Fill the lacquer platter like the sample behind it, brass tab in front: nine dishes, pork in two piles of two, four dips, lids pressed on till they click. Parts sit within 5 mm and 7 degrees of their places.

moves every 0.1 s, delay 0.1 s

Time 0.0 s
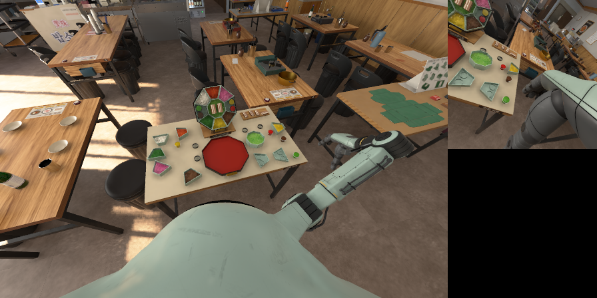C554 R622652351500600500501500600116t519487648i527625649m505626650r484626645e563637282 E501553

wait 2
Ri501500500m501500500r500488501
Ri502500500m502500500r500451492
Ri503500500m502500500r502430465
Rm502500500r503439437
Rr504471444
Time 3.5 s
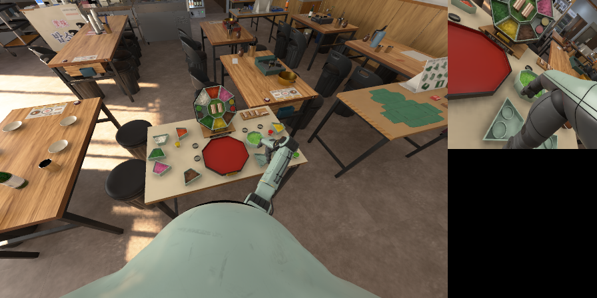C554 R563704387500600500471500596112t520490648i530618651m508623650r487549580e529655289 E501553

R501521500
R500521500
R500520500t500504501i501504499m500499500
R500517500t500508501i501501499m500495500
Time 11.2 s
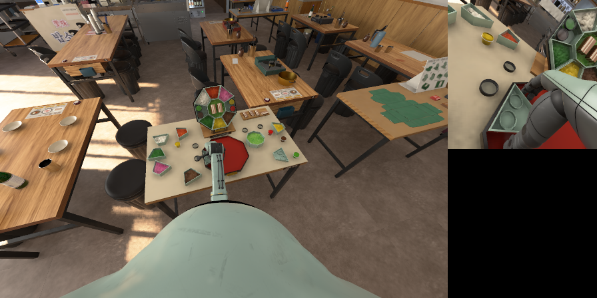C554 R475716391500600500474500596102t519496649i531618650m508615650r487548579e495665277 E501553

R500496500
R500491500i500498500
R500484500
R500480500
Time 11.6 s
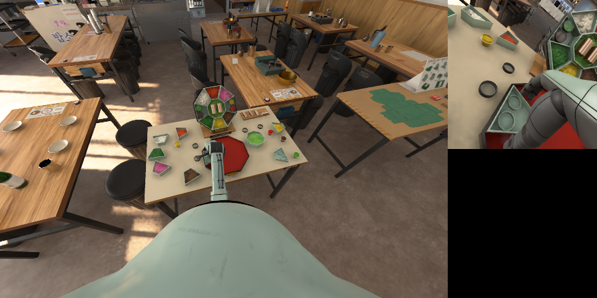C554 R475712391500600500474500596101t519496649i530616650m508615650r487548579e495664278 E501553

R500480500
R502482499t501498500i500502500m500503500
R511487497t501494500i500506500m500506500
R523492494t500493499i500507500m500507500
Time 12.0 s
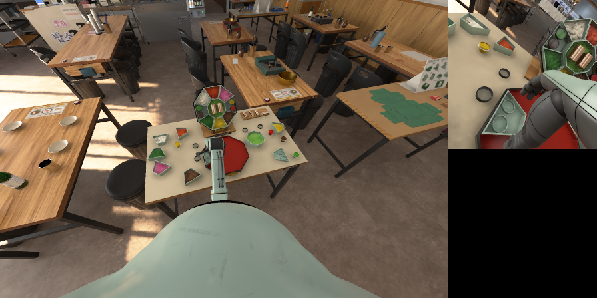C554 R477704390500600500474500596106t519494649i531619650m508618650r487548579e496664278 E501553

R536495489
R546494487
R552492485499501500500
R556492483
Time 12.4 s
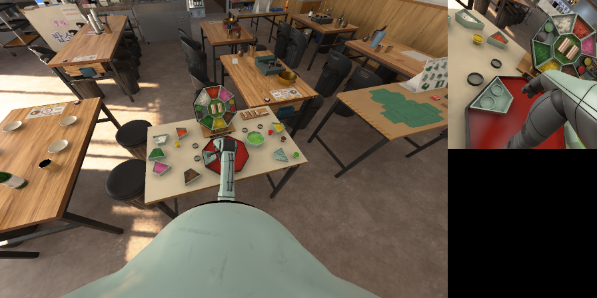C554 R496701385500600500474500597115t519489648i531623650m508623650r487548579e501666274 E501553

R558494483500501500500
R558494483
R558495483499501499500
R558496483499502499500
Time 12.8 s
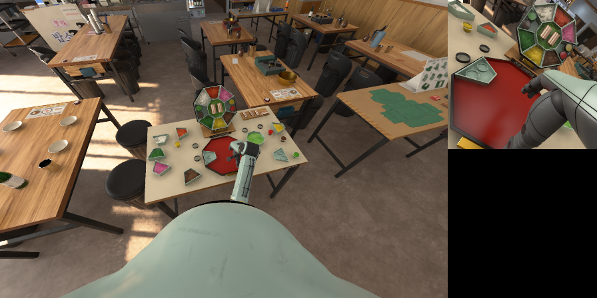C554 R522698377500600501475499597115t519489648i531623650m508623650r487548579e508666271 E501553

R558496484
R558497483
R558498483499501500500
R558498483
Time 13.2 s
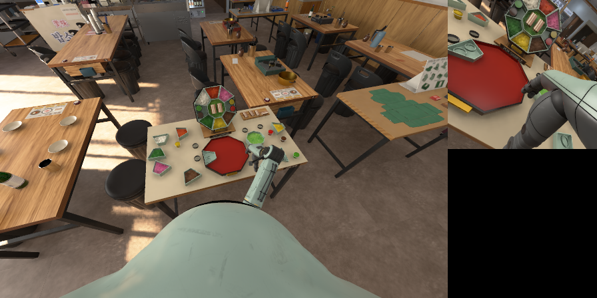C554 R547697369499600501477499597115t519489648i531623650m508623650r487548579e516665271 E501553

R558499483499501499500
R557500483499502499500
R558501483
R557501484500501499500
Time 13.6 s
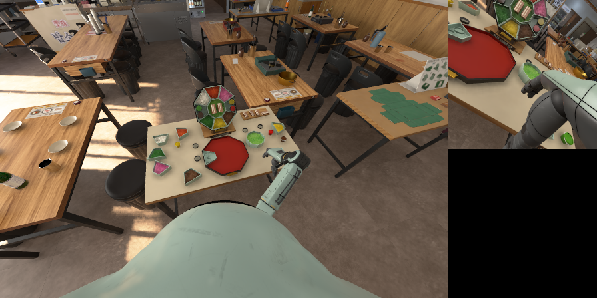C554 R576697361499600500479500598115t519489648i531623650m508623650r487548579e527661273 E501553

R550501485500501499500
R541502487
R530502491
R520500494
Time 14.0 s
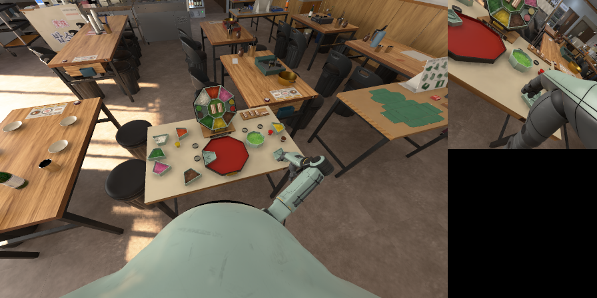C554 R591698356499600500479500598115t519489648i531623650m508623650r487548579e537657275 E501553

R510500497
hold
hold
hold
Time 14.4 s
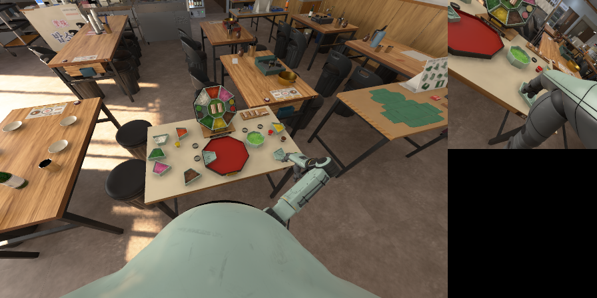C554 R594698355500600500479500598115t519489648i531623650m508623650r487548579e539656275 E501553

hold
B501500500
B507500500
B519500499
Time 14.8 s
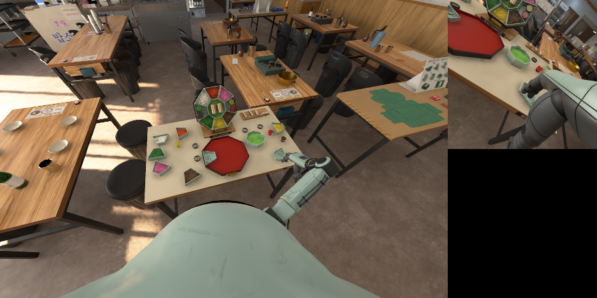C553 R594698356500600500479500598115t519489648i531623650m508623650r487548579e539657275 E501553

B532500499
B542500499
B549500499
B552500498
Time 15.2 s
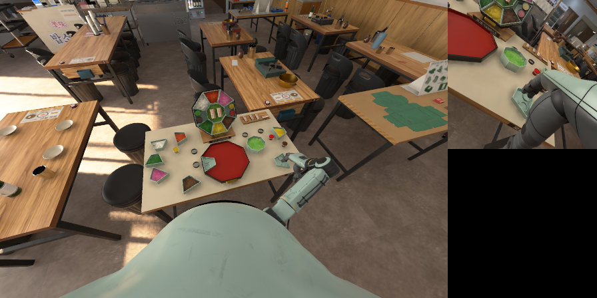C554 R594698355500600500479500598115t519489648i531623650m508623650r487548579e539657274 E501553

B551500498
B546500498
B538500498
B526500499
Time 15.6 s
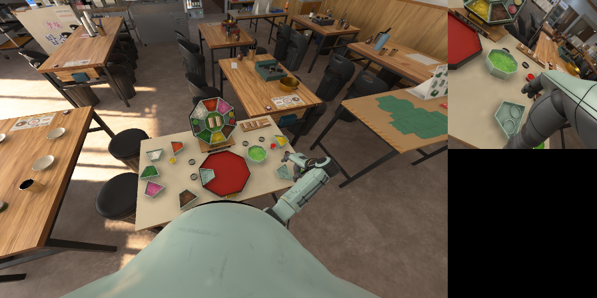C554 R594698355500600500479500598115t519489648i531623650m508623650r487548579e539656274 E501553

B513500500
hold
hold
hold
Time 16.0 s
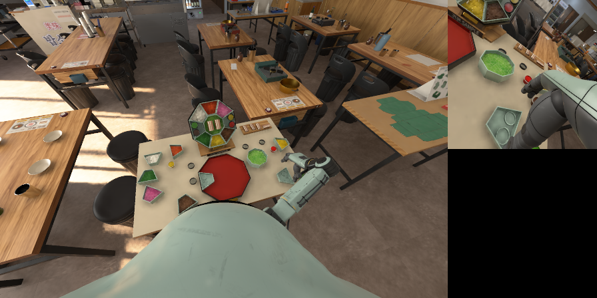C553 R594698356500600500479500598115t519489648i531623650m508623650r487548579e539657275 E501553

hold
hold
R500503500
R500507499e500507500
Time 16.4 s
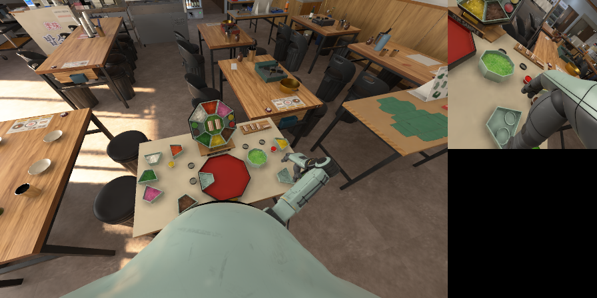C554 R594698355500600500479500598115t519489648i531623650m508623650r487548579e539657274 E501553

R500509499e500512500
R500507500e500509500
R500502501
hold
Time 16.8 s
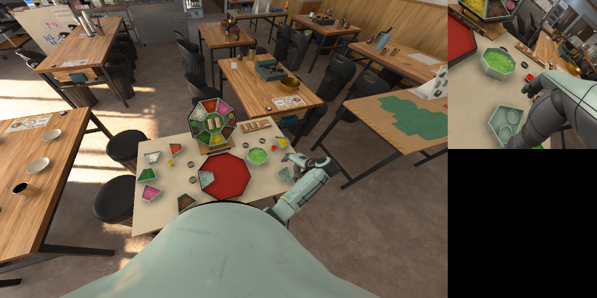C554 R594698355500600500479500598115t519489648i531623650m508623650r487548579e539656274 E501553

hold
hold
hold
E500491
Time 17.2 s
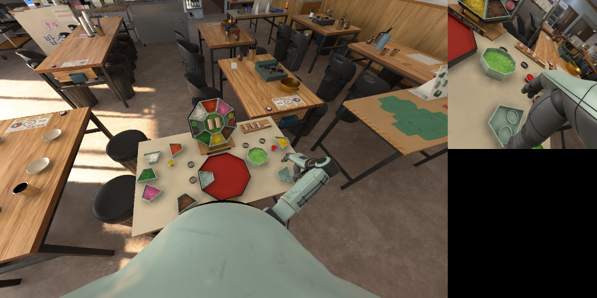C553 R594698355500600500479500598115t519489648i531623650m508623650r487548579e539657275 E501553

E500471
E501452
E501447
E501461
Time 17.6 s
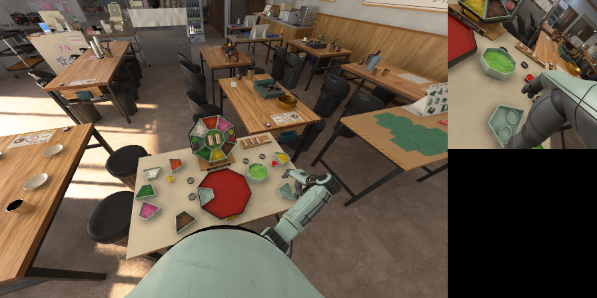C543 R594702354500600500480500598115t519489648i531623650m508623650r487548579e539660273 E501543

hold
hold
hold
hold
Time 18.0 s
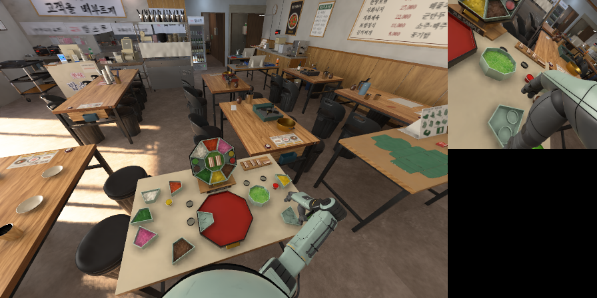C540 R595703353500600500480500598115t519489648i531623650m508623650r487548579e539661273 E501540

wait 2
R500508498
R500516497500501500500
R500520498
R501520500
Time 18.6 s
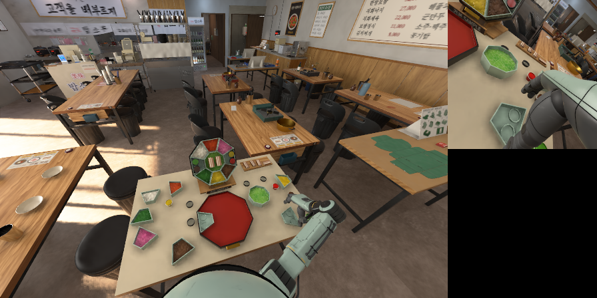C540 R595708352500600500481500598115t519489648i531623650m508623650r487548579e538662272 E501540

R500521500
R500520500t500505501i500498500m500498500
R500516500t500508501i500495500m500495500
R500512500t500511501i500492500m500491500
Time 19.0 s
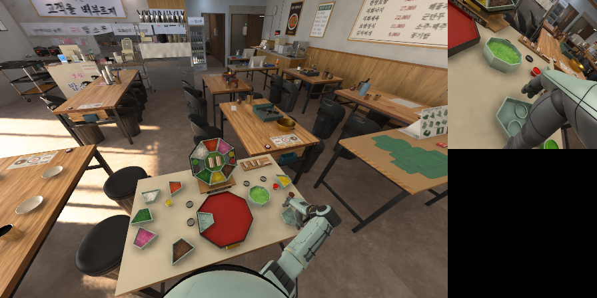C540 R595716352500600500481500598112t519492648i530621650m508622650r487548579e538662271 E501540

R500508499t500511500i500491500m500490500
R500505500t500510500i500490500m500495500
Rt500510500i500490500m500503500
Rt500498500i500489500
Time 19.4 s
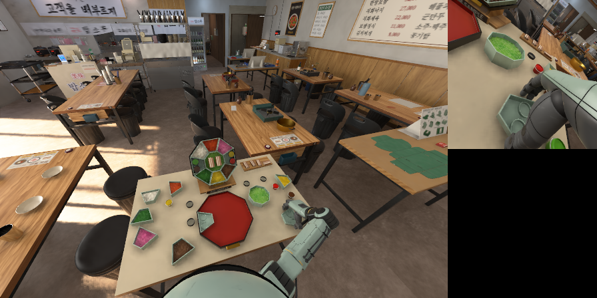C540 R595720352500600500481500598090t519503649i530610650m508614650r487548579e538662271 E501540

Ri500489500
Rt500503500i500501500m500497500
Rt501513500i500504500m500494500r500500498
Rt501520500i500503500m500492500r500500496
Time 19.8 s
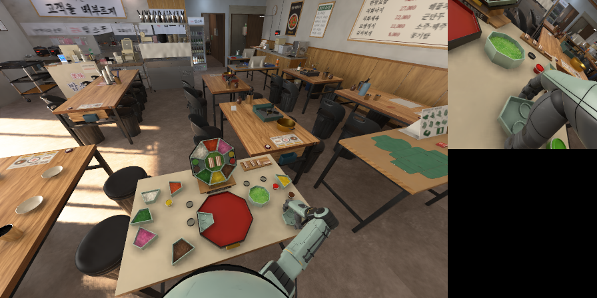C540 R595720352500600500481500598088t519503649i531604650m508616650r487548579e538662271 E501540

Rt501513500i500496500m500493500
Rt500511500i500492500m500491500r500500496
Rm500490500r500500497
Rr500500497
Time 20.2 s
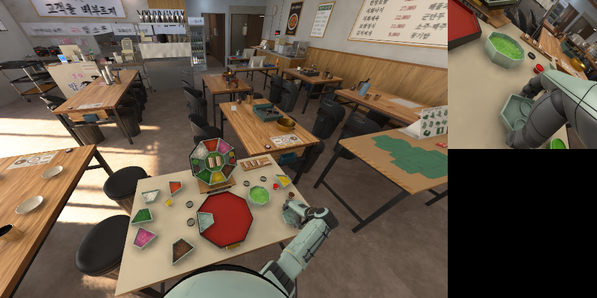C540 R595720352500600500481500598083t520508649i531605650m508614650r487548574e537662271 E501540

Ri499494500r500501497
hold
R500496500t499512500i499495500m500492500r500501497
R500490500
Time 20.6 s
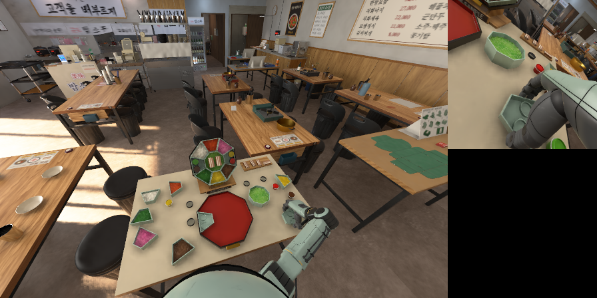C540 R595719352500600500481500598083t520508649i531604650m508614650r487549571e537662271 E501540

R500484500i500495500r500501497
R500478500
R499473500
R498472500r499502499
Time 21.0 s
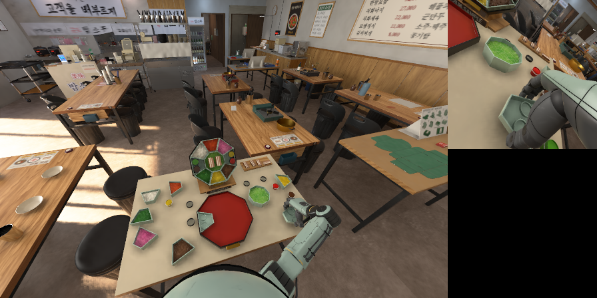C540 R595712352500600500481500598083t519507649i531604650m508614650r487550568e538662271 E501540

R489480501
R477490503500499500500
R462494505
R452493506500499501500
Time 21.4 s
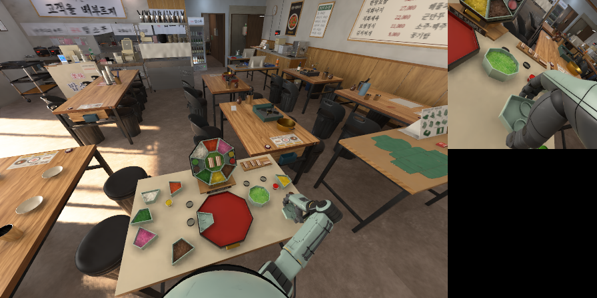C540 R585704354501600500480500598083t519507649i531604650m508614650r486552567e532665270 E501540

R445494507500498501500
R442495507
R441497507500498500500
R441498507500498500500
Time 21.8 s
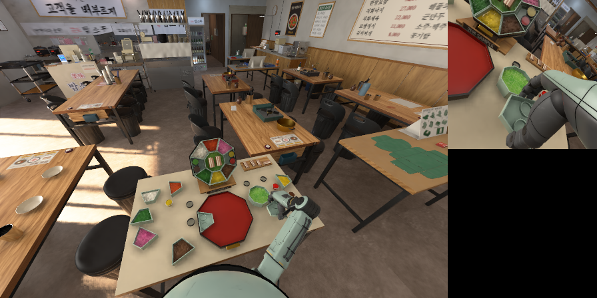C540 R563702356501600500478500598083t519507649i531604650m508614650r486552567e519670265 E501540

R440500508500498501500
R441501508500498501500
R448502507500498501500
R457503505
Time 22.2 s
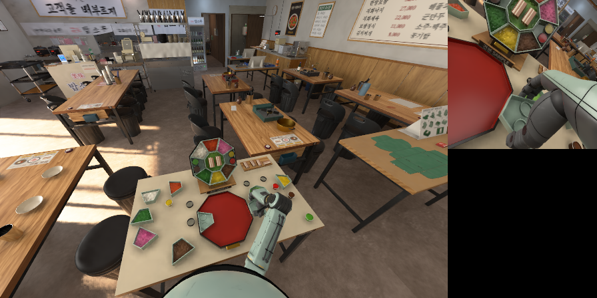C540 R535702360501600500475500597083t519507649i531604650m508614650r486552567e509673261 E501540

R470503503500499501500
R482501502
R491500501t501513500
R495500501
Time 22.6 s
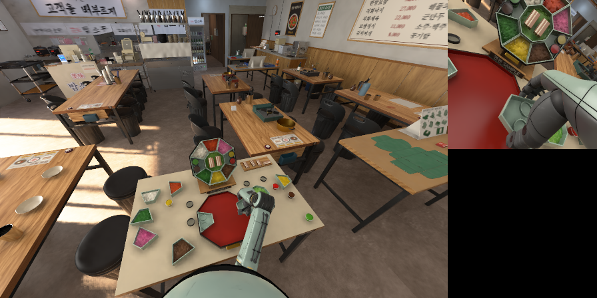C540 R526703361501600500475500597083t519508649i531604650m508614650r486552567e506674259 E501540

hold
hold
hold
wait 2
R500507500
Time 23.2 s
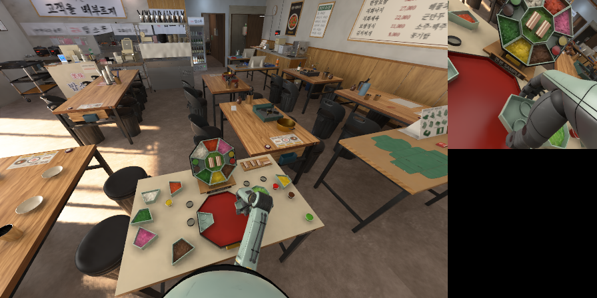C540 R525703361500600500474500597083t520507649i531604650m508614650r486552567e506674259 E501540

R500515501
R500518501
R500518500
R500517500
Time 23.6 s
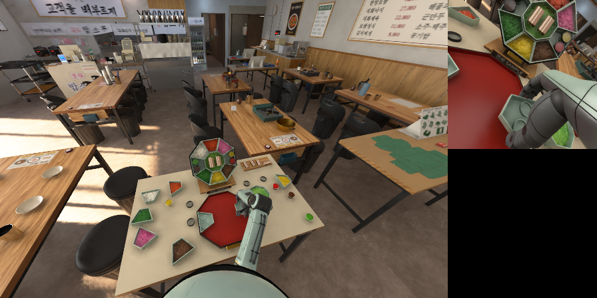C540 R525709361500600500474500597083t520507649i531604650m508614650r486552567e505674257 E501540

R500515500501500500500
R500513500
R500510500
R500507500
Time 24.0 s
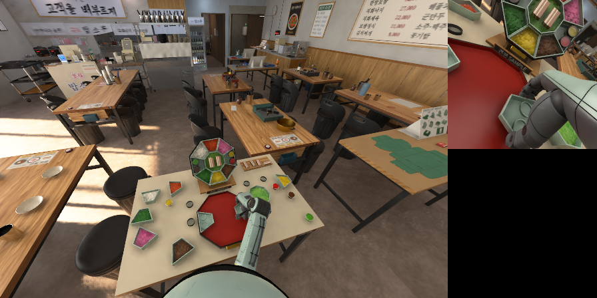C540 R525716362500600500474500597083t520507649i531604650m508614650r486552567e504674256 E501540

R500505500t500510500i500496500m500494500
Rt500503500i500499500m500498500
Rt500499500i500501500m500501500
hold
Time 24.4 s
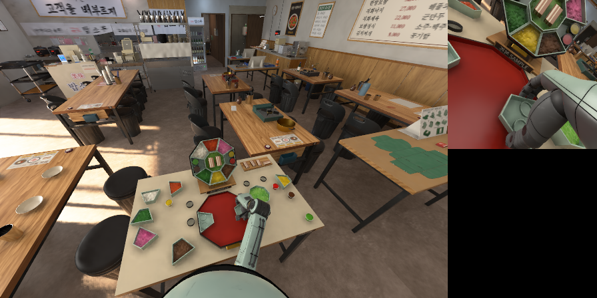C540 R525717362500600500474500597085t520507649i531605650m508614650r486552567e504674256 E501540

Rt500499500i500501500m500501500
Rt500499500i500501500m500501500
Rt500497500i500503500m500503500
Rt500492500i500509500m500506500r500498503
Rt500492500i500509500r501497507
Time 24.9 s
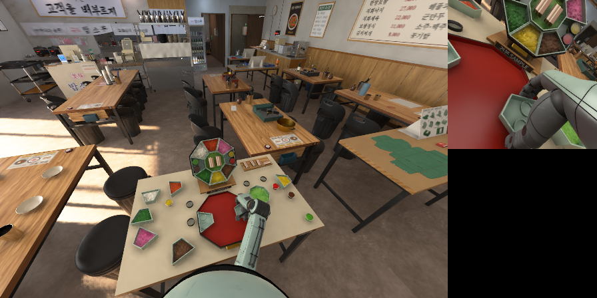C540 R525717362500600500474500597092t520503649i531609650m508618650r486552568e504674256 E501540

Rm500503500r501497508
Rm500499500r500498508
Rm500498500r500499506
Rm500497500
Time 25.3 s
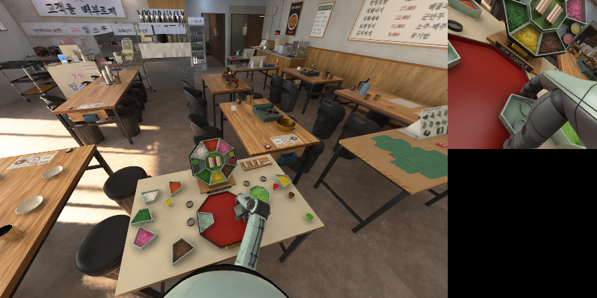C540 R525717362500600500474500597102t520497649i531615650m508620650r486548578e504674256 E501540

Rm500497500
Rm500497500
R500499500
R500495500
R500491500m500499500
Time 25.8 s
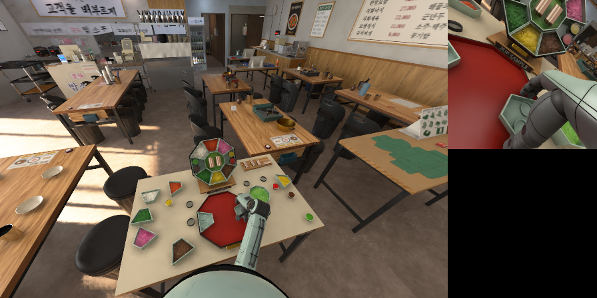C540 R525716362500600500474500597100t520497649i531615650m508616650r487548579e504674256 E501540

R500485500
R500480500
R500479500
R498483500t500498500i500502500m500502500
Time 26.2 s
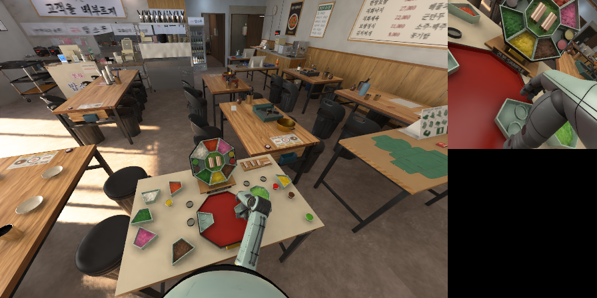C540 R525709362500600501474500597100t520497649i531615650m508616650r487548579e505674257 E501540

R488489502t500494500i500506500m500505500
R476494504500499500500t500493499i499507500m500507500
R463496507500498500500
R454496508500498500500
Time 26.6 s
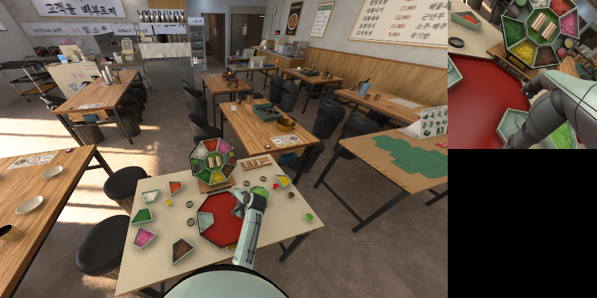C540 R515705363500600500473500596114t520490648i531623650m508622650r487548579e503674257 E501540

R446495508500498500500
R442494508500497501500t500499500
R440495507500497501500
R440495507500497501500
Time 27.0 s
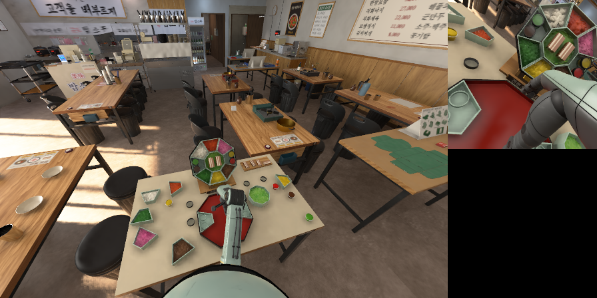C540 R490703367501600500470500595115t519489648i530623650m508623650r487548579e499674259 E501540

R440496506
R440496506500498501500
R440498506500497501500
R440498508501497501500
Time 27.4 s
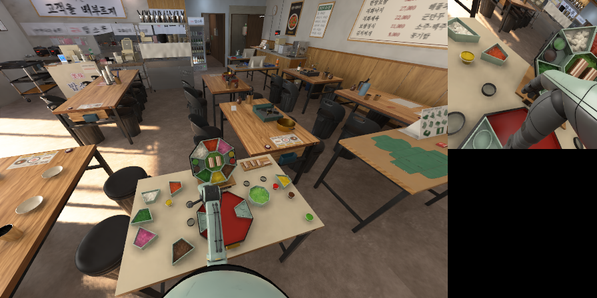C540 R464701370500600500466501594115t520489648i530623650m508623650r487548579e494673264 E501540

R441499512501497501500
R443499518
R446500525500498501500
R450499532
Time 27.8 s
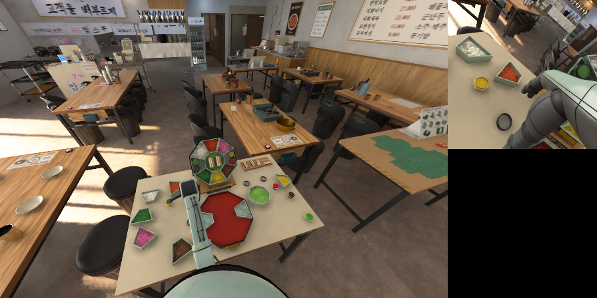C540 R438701377500600500463500593115t520489648i530623650m508623650r487548579e485669275 E501540

R455499539
R460499543501499500500
R467498541
R474497536
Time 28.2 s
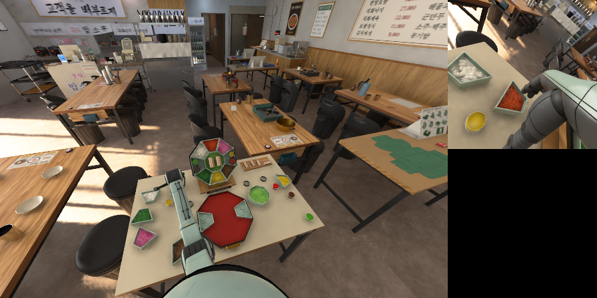C540 R419701396501600499462501592115t520489648i530623650m508623650r487548579e473658292 E501540

R483498527
R491499518
R497499509
R500499503501500501500
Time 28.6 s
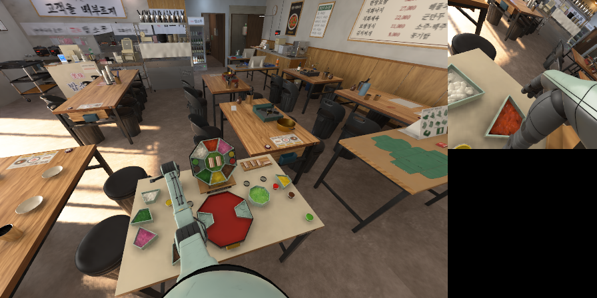C540 R414700403501600500462501592115t520489648i530623650m508623650r487548579e468651300 E501540

hold
hold
hold
hold
R502500501
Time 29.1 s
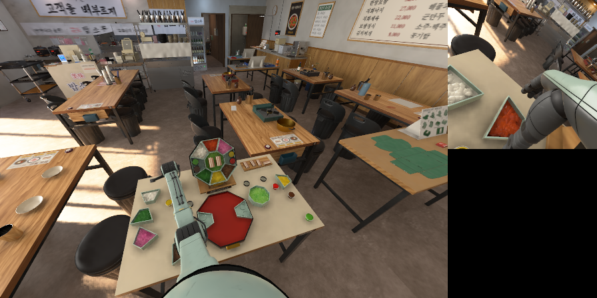C540 R415700403500600500462500592115t520489648i530623650m508623650r487548579e469651300 E501540

hold
hold
hold
R499508501
